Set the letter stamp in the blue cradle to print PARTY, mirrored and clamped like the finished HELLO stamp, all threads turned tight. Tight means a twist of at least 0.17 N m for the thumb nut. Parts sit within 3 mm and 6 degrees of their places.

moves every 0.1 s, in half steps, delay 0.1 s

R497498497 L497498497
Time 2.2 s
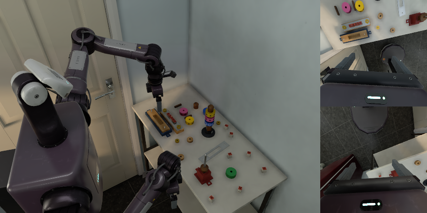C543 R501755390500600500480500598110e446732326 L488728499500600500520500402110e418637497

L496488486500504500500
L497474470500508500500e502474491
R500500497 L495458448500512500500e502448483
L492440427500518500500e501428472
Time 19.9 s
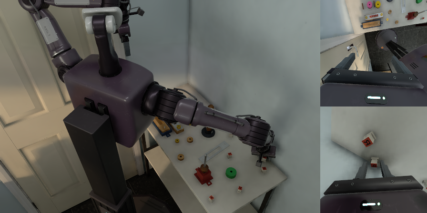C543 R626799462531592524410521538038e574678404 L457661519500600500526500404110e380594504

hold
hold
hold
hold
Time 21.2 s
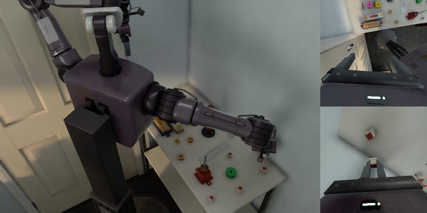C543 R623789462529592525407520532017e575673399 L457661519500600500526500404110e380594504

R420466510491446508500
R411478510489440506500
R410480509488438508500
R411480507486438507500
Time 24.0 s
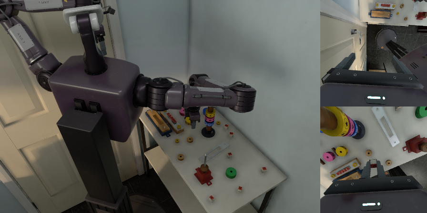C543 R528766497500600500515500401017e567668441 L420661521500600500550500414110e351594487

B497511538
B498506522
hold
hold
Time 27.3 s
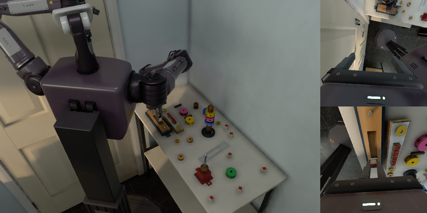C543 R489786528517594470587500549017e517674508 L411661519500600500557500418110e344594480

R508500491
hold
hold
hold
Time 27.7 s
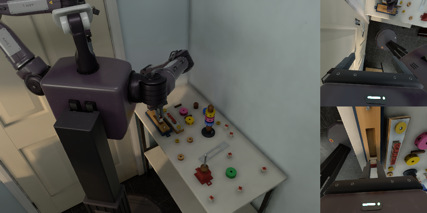C543 R490786527517594470587500549017e519674507 L411661519500600500557500418110e344594480

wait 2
R503498497
hold
R503500497
R501500498
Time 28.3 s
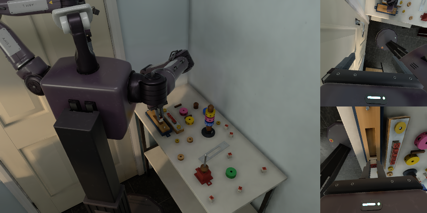C543 R490786527517594470587500549017e519674507 L411661519500600500557500418110e344594480

hold
hold
hold
R498502499
R497506497
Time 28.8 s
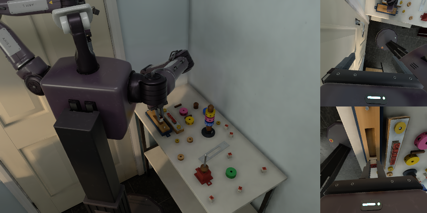C543 R490787527517594470587500549017e519674507 L411661519500600500557500418110e344594480

R498508499
R501508498
R500510497
R500510497
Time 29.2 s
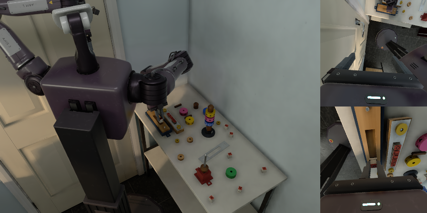C543 R490789527517594470587500549017e518675507 L411661519500600500557500418110e344594480

R500510497
R501510496
R500510497
R501510498
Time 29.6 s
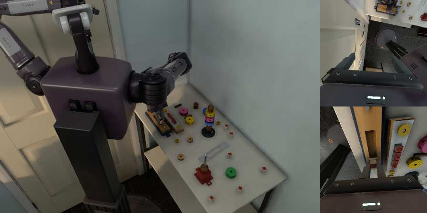C543 R490791527517594470587500549017e517677507 L411661519500600500557500418110e344594480

R501510498
R500510497
R500510497
R501508498
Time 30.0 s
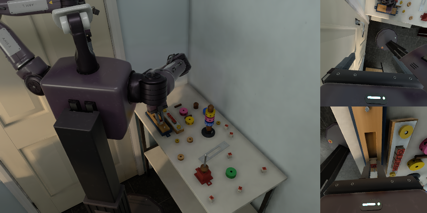C543 R490794527517594470587500549017e516679507 L411661519500600500557500418110e344594480

R501504498
hold
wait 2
R501500498
hold
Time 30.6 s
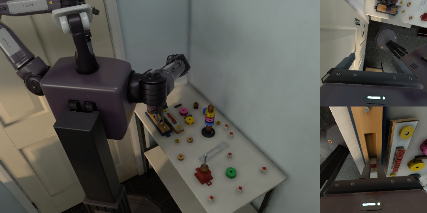C543 R490794527517594470587500549017e515679507 L411661519500600500557500418110e344594480

hold
hold
R501500498500500500517
hold
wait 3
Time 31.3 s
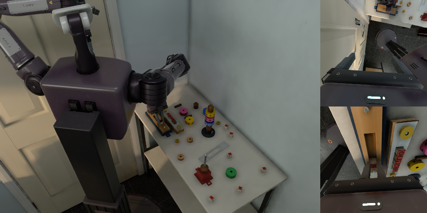C543 R490794527517594470587500549030e515679507 L411661519500600500557500418110e344594480

hold
R500490497502500501526
R502468494
R511444491504502501500
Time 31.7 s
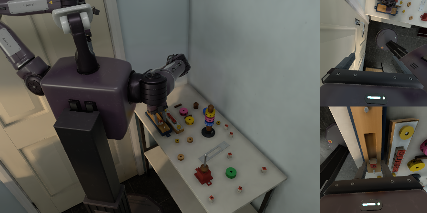C543 R490794527516594470587500549048e516679507 L411661519500600500557500418110e344594480

R527418484510502506500
R541400477516500509500
R551394473518500510500
R552394471519500511500
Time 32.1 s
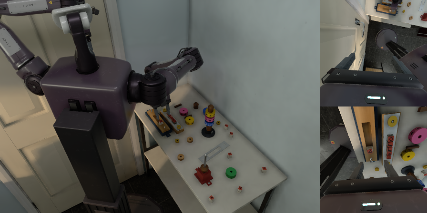C543 R497774524512597479587500548060e538663497 L411661519500600499557500418110e343594480

R549392471519500511500
R545394473518500510500
R541400477516500509500e555456404
R534414482512500508500
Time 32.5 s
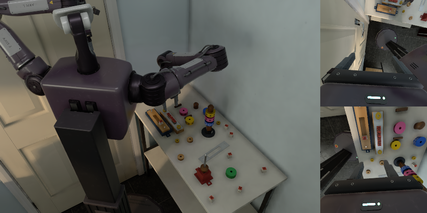C543 R506754519504600492588500548060e553654480 L412661519500600500557500418110e344594480

R523436486509500505500
R516458490506500502500e512482462
R507480495e503484487
Re500498503
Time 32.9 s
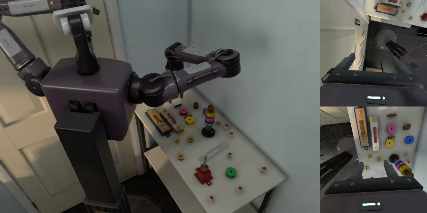C543 R512739516500600501588500548060e560649464 L412660519500600500557500418110e344594480

hold
hold
hold
hold
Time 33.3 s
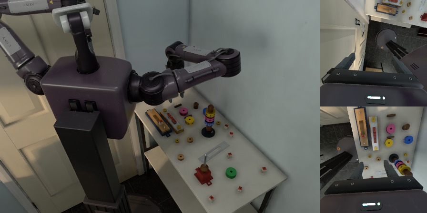C543 R513739516500600500588500548060e560648464 L412661519500600499557500418110e343593481

hold
R497498497
hold
hold
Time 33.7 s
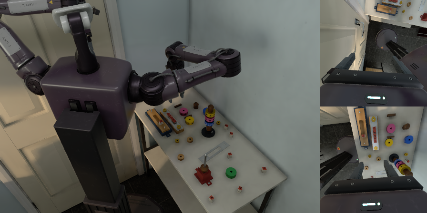C543 R513738516500600500588500548060e560648464 L412661519500600500557500418110e343593481

R497498497
hold
R497498497500500500478
R504502495500510500500
R514510493500524500500
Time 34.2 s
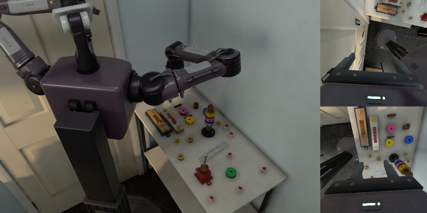C543 R512738516500600500588500548060e560648464 L412661519500600500557500418110e343593481

R523518489500542500500
R532524485500560500500
R537530485500568500500
R537534485500570500500
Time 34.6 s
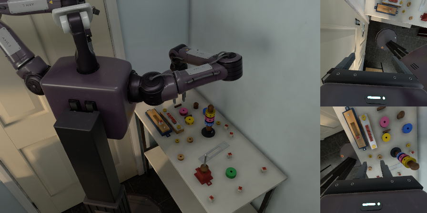C543 R517742514500600500598500519038e562651460 L412661519500600500557500418110e343593481

R537538485501570498500
R536540483501570498500
R536544483500570500500
R539550483500570500500e503510484 Le503502503
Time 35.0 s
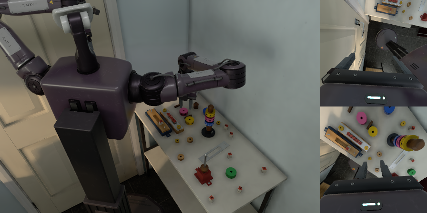C543 R526751511500600500594500466038e563655453 L412661519500600500557500418110e343593481

R534554485500566500500e501510490
R530552487501560498500e501512496
R522548487501544498500
R511540494500524500500
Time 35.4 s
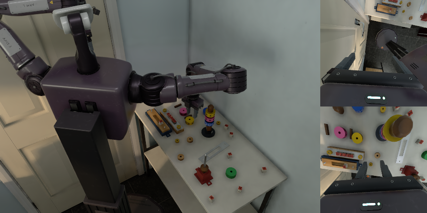C543 R534763507500600500565500424038e564658450 L412661519500600500557500418110e344594481

R503524497500512500500
R498506499
hold
hold
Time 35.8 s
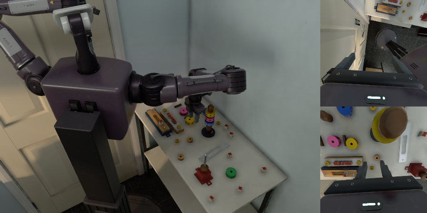C543 R536769507500600500555500417038e564659451 L412661519500600500557500418110e344594481

hold
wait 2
R497500500
hold
hold
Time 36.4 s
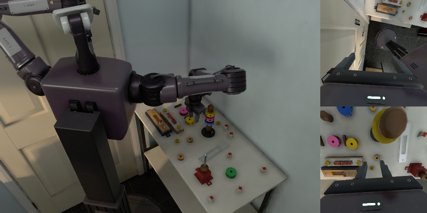C543 R536769507500600500556500417038e564659451 L412661519500600500557500418110e344594481

hold
B498499495
B493495484
B486491469
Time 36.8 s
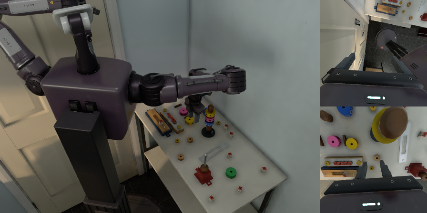C543 R536769506500600500555500417038e564659450 L412661519500600500556500417110e344594481

B480488455
R504498490 B475486444
B472483436
B470482431
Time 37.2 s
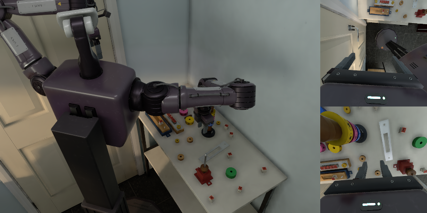C543 R547769483500600500544500410038e568659423 L426661512500600500545500411110e353594482

B469482430
B469483431
B471484435
B475486442
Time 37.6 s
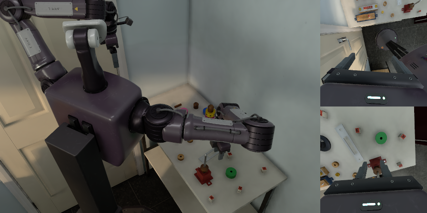C543 R561769442500600500524500403038e567659380 L448661495499600500525500403110e371594483

B479488453
B485491465
B491494479
hold
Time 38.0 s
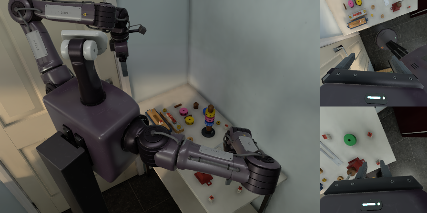C543 R563769411500600500509500400038e561659350 L460660481500600500510500401110e382594481

hold
hold
hold
hold
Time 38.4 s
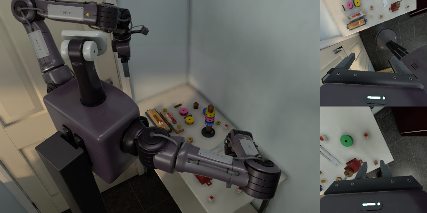C543 R564769410500600500508500400038e560659347 L461661482499600499509499400110e383594481

hold
hold
hold
hold
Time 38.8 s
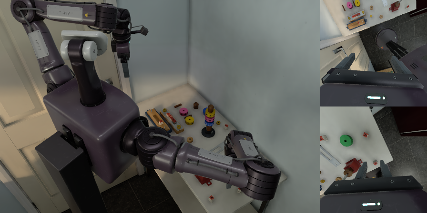C543 R563769409500600500508500400038e560659347 L461660480500600500509500400110e383594481

hold
R516510509500514500500
R539526516500530500500
R558548524500544500500
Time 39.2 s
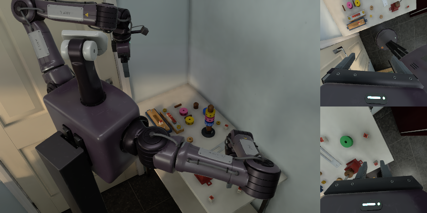C543 R567771411500600500500500400038e562660350 L461661481500600500509500400110e383594481

R570568529500552500500
R564576530501548498500
R550574525501538498500
R528558514501522498500
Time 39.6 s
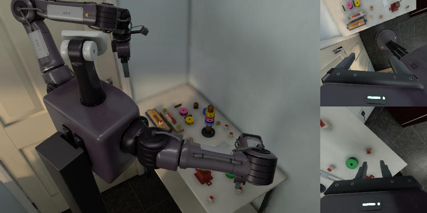C543 R580784416500600500469500405038e564666362 L462661481500600500509500400110e383594481

R509540505501510498500
R498520499
R497504497
hold
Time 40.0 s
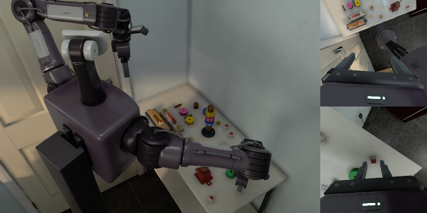C543 R584794418500600500458500409038e564672368 L461661481500600500509500400110e383594480

hold
R502506501500496500500
R503514500500494500500
R501520498498494499500
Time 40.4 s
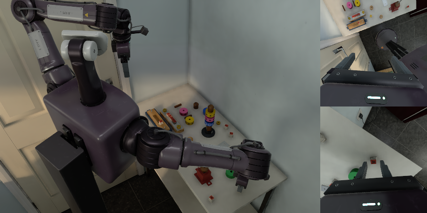C543 R584795418500600500459500409038e564672369 L461661481500600500509500400110e383594481

R500522497
R498516499e498508517
R497510500e500504516
hold
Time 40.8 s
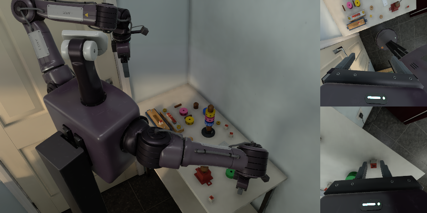C543 R585800418500600500462500408038e563674372 L461661481500600500509500400110e383594480

hold
R499498502500500500462
hold
hold
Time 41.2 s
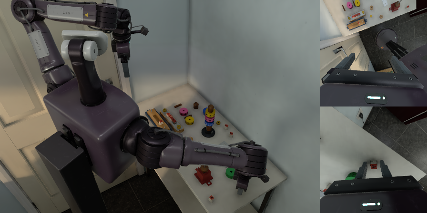C543 R585800418500600500462500408038e563675373 L461661481500600500509500400110e383594480

hold
hold
hold
hold
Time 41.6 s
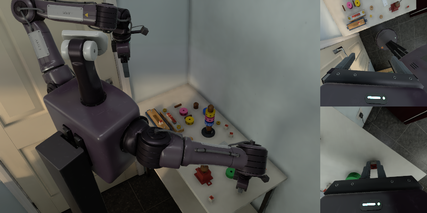C543 R585801418500600500462500408017e563675373 L461661481500600500509500400110e383594480

hold
R497474497
R497450500500498500500
R492434512500492500500
R485432527500480500500
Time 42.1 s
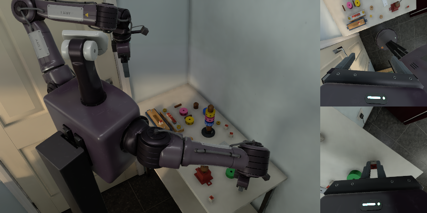C543 R585795418500600500462500407017e564672370 L461661481500600500509500400110e383594480

R474452551500460500500
R465476573500444500500
R460486588500434500500e500492579
R459488589500432500500
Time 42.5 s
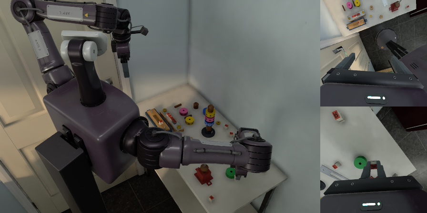C543 R579785431500600500496500400017e565666378 L461661481500600500509500400110e383594481

R458488588500432500500
R453488584500432500500
R444490576501432498500
R433496564501432498500
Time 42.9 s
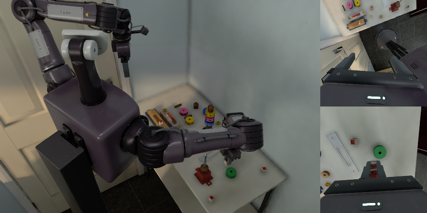C543 R570783451500600500547500412017e562665395 L461661481500600500509500400110e383594481

R423498555500430500500e480506557
R417500547500432500500
R412502543500432500500
R412500543500432500500
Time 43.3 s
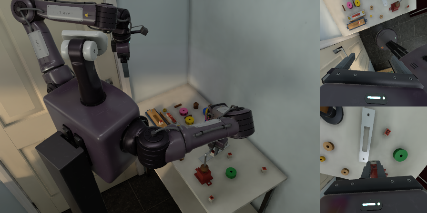C543 R555783461500600500582500443017e559665404 L461661481500600500509500400110e383594480

R417500537500438500500
R427500532502446501500
R446500522502460501500
R467500514500474500500
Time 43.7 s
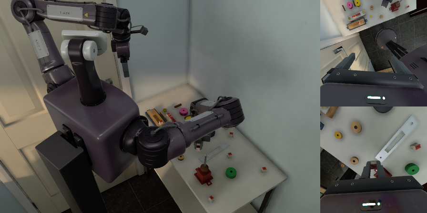C543 R537783470500600500599500487017e552665415 L461661481500600500509500400110e383594480

R483500507500486500500
hold
hold
hold
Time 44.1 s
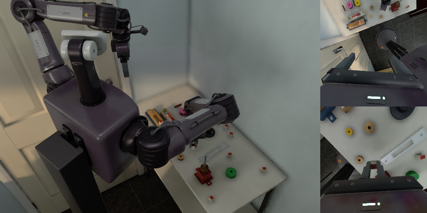C543 R532783473500600500600500500017e550665419 L461661481500600500509500400110e383594480

hold
hold
R501498496
hold
hold
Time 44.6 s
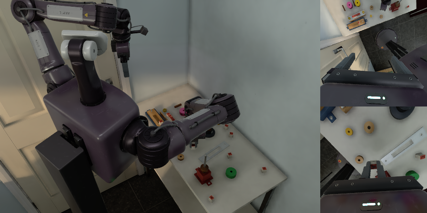C543 R533783472500600500600500500017e550665419 L461661481500600500509500400110e383594480

hold
B501500503
B504501514
R498500499 B509502529
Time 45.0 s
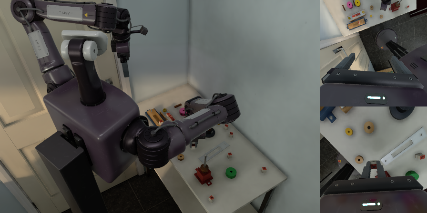C543 R532783473500600500600500500017e550664419 L461661481500600500510500400110e383594480

R497500500 B513504543
B516505554
B519506563
B521507568
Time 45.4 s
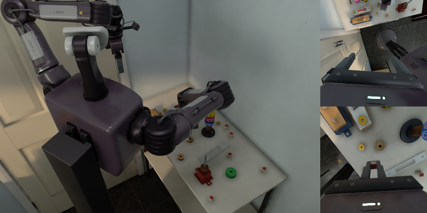C543 R521784495500600500599500517017e548665446 L449661492500600500526500404110e372594477

B521507570
B520507570
B519506565
B517506557
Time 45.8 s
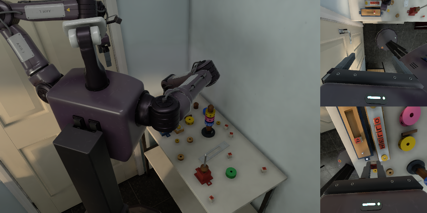C543 R504784518500600500593500536017e541665470 L434661500500600500544500410110e362594472

B514504546
B510503534
B505502520
hold
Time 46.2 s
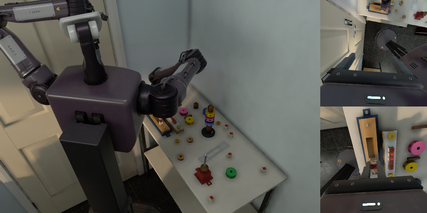C543 R489784531500600500588500547017e531664491 L422661505500600499555500417110e354594467

hold
hold
hold
hold
